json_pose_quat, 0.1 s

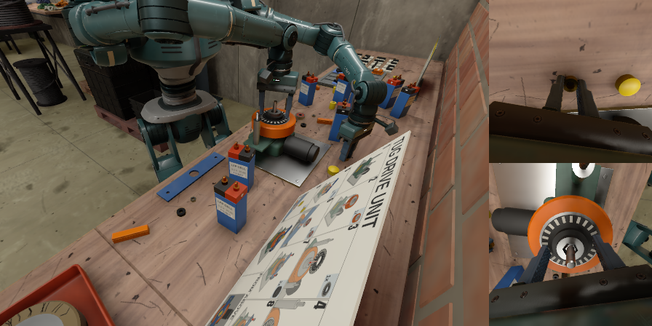R 331 155 992, 0 0 -100, -80 -60 0, 70. L 525 306 875, 0 -1 -100, 0 -100 1, 21. Base. Camera 789 -303 1315, -62 46 -64, 59 80 1
{"right": {"position": [0.331, 0.155, 0.992], "rotation": [0.000, -0.895, 0.446, 0.001], "gripper": 0.070}, "left": {"position": [0.525, 0.306, 0.875], "rotation": [0.006, 1.000, 0.002, -0.002], "gripper": 0.021}, "base": [0.000, 0.000, 0.000]}

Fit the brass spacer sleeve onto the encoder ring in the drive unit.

{"right": {"position": [0.330, 0.155, 1.007]}, "left": {"position": [0.525, 0.306, 0.894], "rotation": [0.006, 1.000, 0.002, -0.001], "gripper": 0.000}}
